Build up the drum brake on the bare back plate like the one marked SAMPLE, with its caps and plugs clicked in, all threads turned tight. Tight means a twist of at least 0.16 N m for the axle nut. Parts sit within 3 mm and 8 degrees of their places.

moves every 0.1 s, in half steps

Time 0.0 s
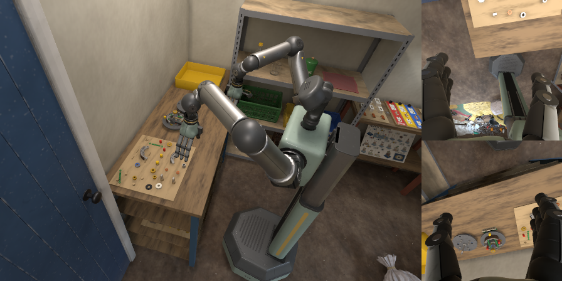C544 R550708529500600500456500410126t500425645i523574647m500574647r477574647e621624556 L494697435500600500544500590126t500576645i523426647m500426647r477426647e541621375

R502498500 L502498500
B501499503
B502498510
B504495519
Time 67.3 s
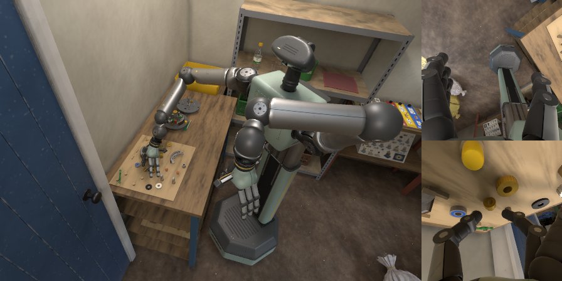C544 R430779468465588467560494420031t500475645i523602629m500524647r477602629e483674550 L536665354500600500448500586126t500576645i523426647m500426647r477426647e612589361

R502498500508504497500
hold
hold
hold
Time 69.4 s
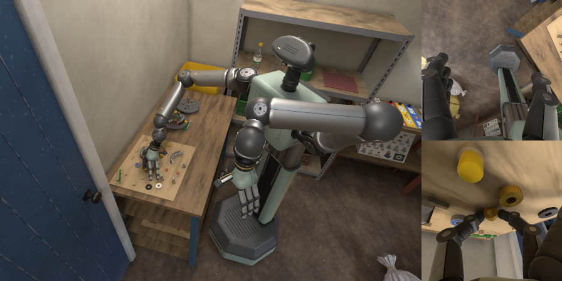C544 R430784468465589471558496419019t500480645i523602629m500517647r477602629e482676546 L536665354500600500448500586126t500576645i523426647m500426647r477426647e612589361

Rt500501500m500498500
Rt500504498i500498502m500494497r500498502
Rt500506498i500494505m500491496r500494505
hold
Ri500494505r500494505
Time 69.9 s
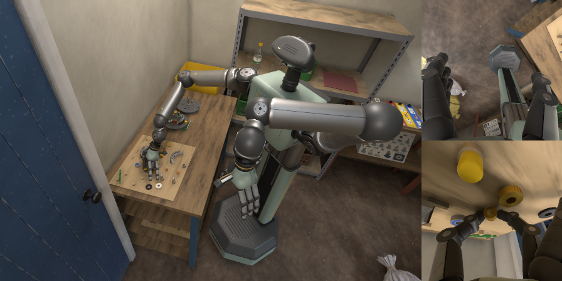C544 R430784468465589471558496419016t500480645i523598633m500515646r477598633e482676546 L536665354500600500448500586126t500576645i523426647m500426647r477426647e612589361

Ri500494505r500494505
Ri500494505r500493505
Ri500494504r500493505
hold
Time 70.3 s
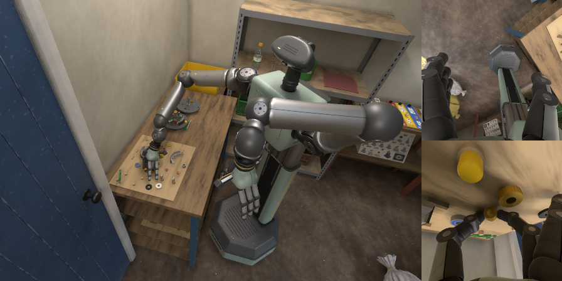C544 R430784468465589471558496419016t500480645i523592638m500515646r477591638e482676546 L536665354500600500448500586126t500576645i523426647m500426647r477426647e612589361

Rr500494503
Ri500496502
R504500500i500495503r500496502
R504498500i500495503r500495503
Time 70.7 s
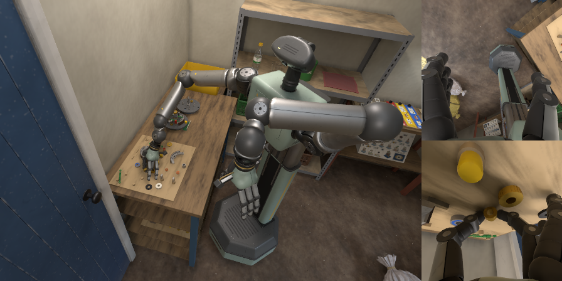C544 R430784468466589471558496419016t500481645i523586641m500515646r477585642e482676546 L536665354500600500448500586126t500576645i523426647m500426647r477426647e612589361

R504494500t500506498i500495503r500495503
R504490500
R502486500t500505499i500499500m500495499r500499500
R502484500t500504499i500502498m500496499r500504498
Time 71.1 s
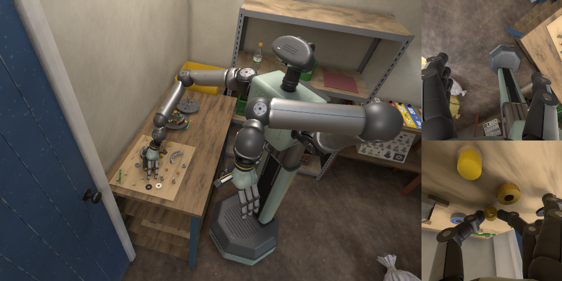C544 R430782468466590471558496419016t500481645i523582643m500515646r477581644e482675547 L536665354500600500448500586126t500576645i523426647m500426647r477426647e612589361

R500484500i500505497r500507496
R500484500t500503499i500506497r500507496
R502490500i500505497r500506497
hold
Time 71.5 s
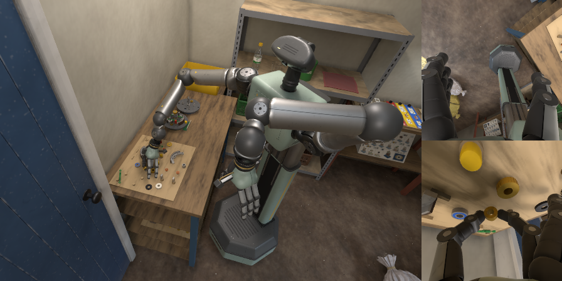C544 R430780468466589471558496419017t500481645i523588640m500516647r477589639e482674547 L536665354500600500448500586126t500576645i523426647m500426647r477426647e612589361

hold
R504496500i500502499r500503497
R504492500r500505496
R504484502r500504497
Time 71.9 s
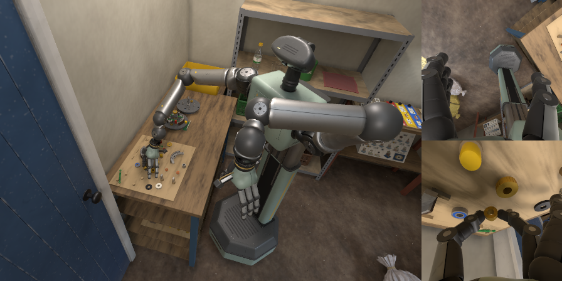C544 R430779468466590471558496419017t500481645i523591638m500516647r477593637e482674548 L536665354500600500448500586126t500576645i523426647m500426647r477426647e612589361

R506476504502498498500r500499500
R509466507504496494500
R515460513505496492500
R525462518509492487500
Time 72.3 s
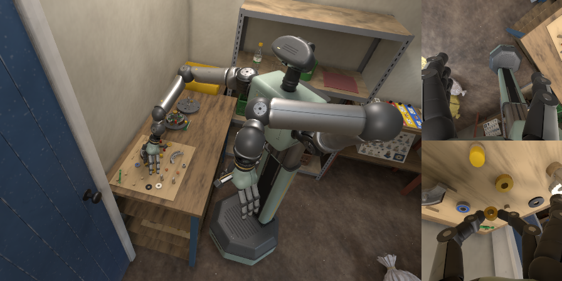C544 R432772470471592473560496420017t500481645i523591638m500516647r477590638e483671550 L536665354500600500448500586126t500576645i523426647m500426647r477426647e612589361

R532464526515488483500e494470496
R542474533521486478500e491470489
R549484539524484474500t500504499i500499500m500494498r500500501e488476479
R553492542526480472500i500498501m500493498r500498502
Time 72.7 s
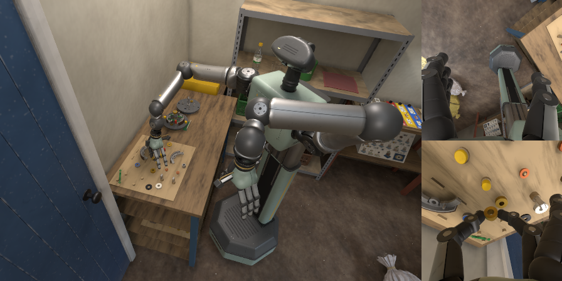C544 R442767478490598485569496427017t500481645i523590639m500515647r477591638e481665549 L536665354500600500448500586126t500576645i523426647m500426647r477426647e612589361

R555496544528478472500t500505498i500497502m500492497r500496503
R559500546532480472500t500506498i500495503m500491497
R561500546534480471500i500494503r500497502e480488441
R561500546534478471500r500496502e479478433
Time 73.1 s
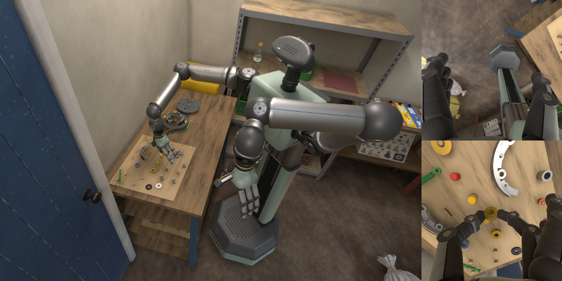C544 R455767489512599509579496439016t500481645i523584642m500515647r477587641e478662541 L536665355500600499448501586126t500576645i523426647m500426647r477426647e612589361

R561498546536478473500i500495502e483470425
R561500546536480477500e484474423
R562502548536480477500r500497502e486478417
R562506548539478479500t500505498i500499501m500492497r500497501e489490409
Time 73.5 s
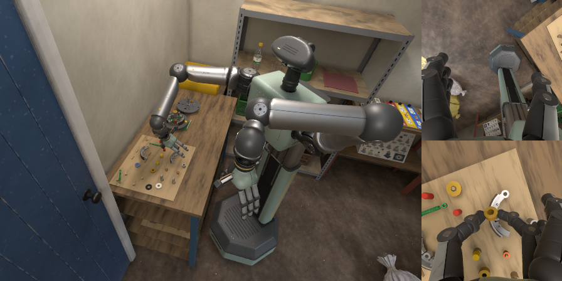C544 R468767499525589538587496451016t500481645i523581643m500515647r477583643e475656526 L536665354500600500448500586126t500576645i523426647m500426647r477426647e612590360

R559508546537478481500e493500406
R559520546537480483500r500499500e501518406 Le494500500
R555528542535482485500t500503499i500503499m500495498r500503499e505532405
R549532537531484488500i500506497r500506497e510546417
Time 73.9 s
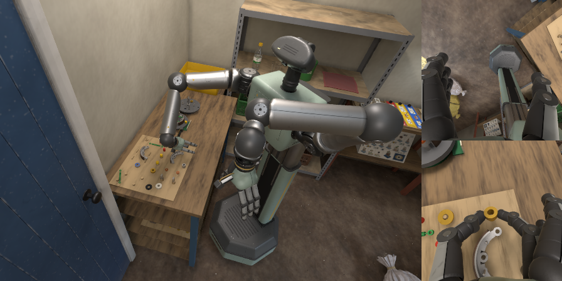C544 R479771508527574561593497463016t500481644i523581643m500515647r477582643e475659507 L536666354500600500448500586126t500576645i523426647m500426647r477426647e612590361

R540530529525488490500i500507496r500506497e515546437
R534530524520490493500i500506496r500505497
R523522518514492495500
R515512511508496497500i500503498r500503498
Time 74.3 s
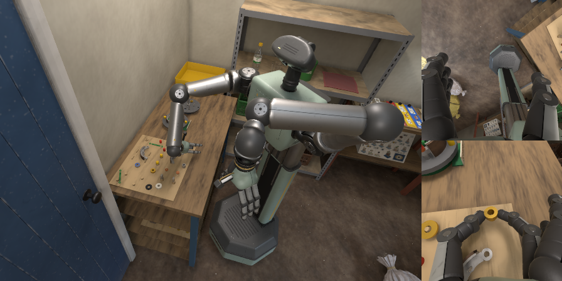C544 R487777514526561575595497470017t500481644i523589639m500516647r477588640e478668496 L536665354500600500448500586126t500576645i523426647m500426647r477426647e612589360

R508506505504498500500
R504502504
hold
hold
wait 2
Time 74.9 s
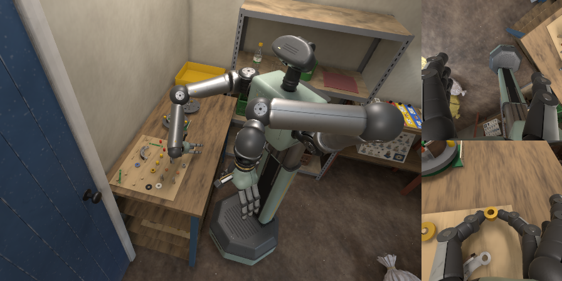C544 R487778514525561575596497471017t500481644i523590638m500516647r477590639e479670495 L536665354500600500448500586126t500576645i523426647m500426647r477426647e612589360

hold
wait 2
R502508502
R500516502
R500516500
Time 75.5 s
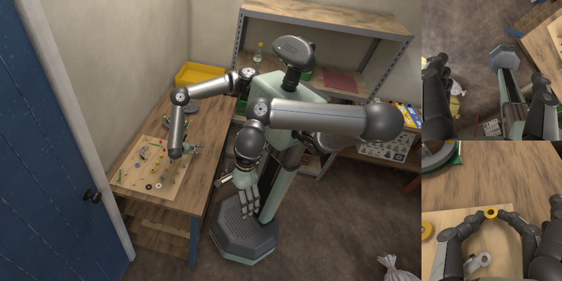C544 R487780515525561575596497471017t500481644i523590638m500516647r477590639e479671495 L536665354500600500448500586126t500576645i523426647m500426647r477426647e612589360

R500514500
R502512502498498500500
R502508502
R502504502
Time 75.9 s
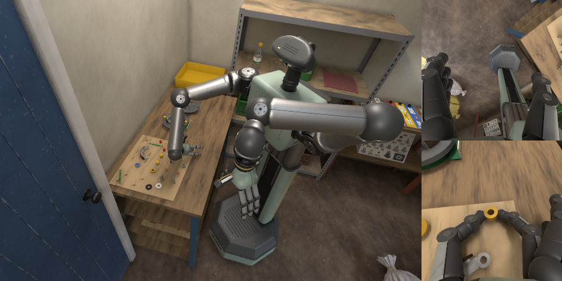C544 R487783514525561575596497471017t500481644i523590638m500516647r477590639e480673494 L536665354500600500448500586126t500576645i523426647m500426647r477426647e612589360

Rt500502500m500496499
R502500500t500501500m500499500
Rt500499500m500501500
hold
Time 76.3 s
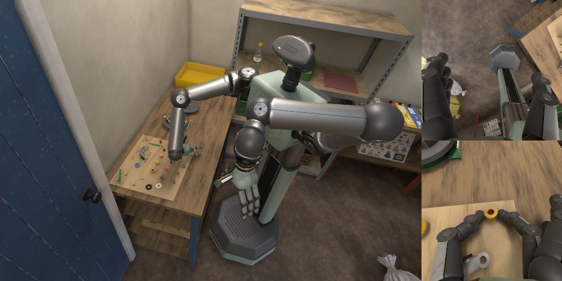C544 R487783514525561575596497471019t500480645i523590638m500517647r477590639e480674494 L536665354500600500448500586126t500576645i523426647m500426647r477426647e612589360

Rt500499500m500501500
Rt500499500m500501500
Rt500497500m500503500
Rt500496500m500503500
